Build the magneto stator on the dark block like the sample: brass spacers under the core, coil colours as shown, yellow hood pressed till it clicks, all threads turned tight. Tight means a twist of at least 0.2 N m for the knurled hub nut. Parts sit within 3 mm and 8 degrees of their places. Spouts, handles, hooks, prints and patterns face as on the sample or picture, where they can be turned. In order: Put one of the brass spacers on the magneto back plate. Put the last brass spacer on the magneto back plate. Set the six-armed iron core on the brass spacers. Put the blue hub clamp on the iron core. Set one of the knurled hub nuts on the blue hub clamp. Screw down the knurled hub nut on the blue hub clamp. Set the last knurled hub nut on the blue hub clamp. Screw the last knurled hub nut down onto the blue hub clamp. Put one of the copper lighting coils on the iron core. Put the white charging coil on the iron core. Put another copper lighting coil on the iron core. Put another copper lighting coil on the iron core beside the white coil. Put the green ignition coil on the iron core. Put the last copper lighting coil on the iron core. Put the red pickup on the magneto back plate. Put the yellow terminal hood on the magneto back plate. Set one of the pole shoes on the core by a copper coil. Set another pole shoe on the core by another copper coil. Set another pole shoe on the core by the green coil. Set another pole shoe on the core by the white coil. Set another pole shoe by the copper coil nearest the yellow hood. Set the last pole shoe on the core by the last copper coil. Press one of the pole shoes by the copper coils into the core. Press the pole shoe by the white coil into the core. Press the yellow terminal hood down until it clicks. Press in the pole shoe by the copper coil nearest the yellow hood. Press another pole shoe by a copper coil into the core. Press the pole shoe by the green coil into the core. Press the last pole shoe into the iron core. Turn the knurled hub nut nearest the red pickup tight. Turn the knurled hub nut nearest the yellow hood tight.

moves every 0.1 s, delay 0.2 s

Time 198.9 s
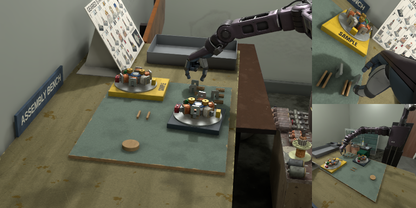C525 R539673665501600500407501538022t512516604i513563605m505537562r491534555l482533550e618607631

R500503498t500504500i500495500
Ri500495500
Rt500503500i500495500
Ri500496499
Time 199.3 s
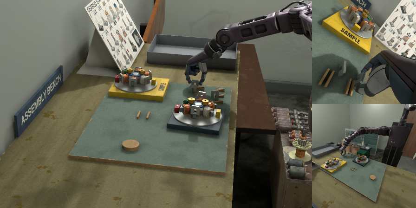C525 R539677665501600499407501538014t513520604i513557606m505537562r491534555l482533550e617608631

Rt501509498i501490497m500500498r500500498l501500499
Rt501515496i502485495m500500497l501500498
R500498499t502516495i503485495r500500497
R500489498t502517495i503484495m500500497l500500498
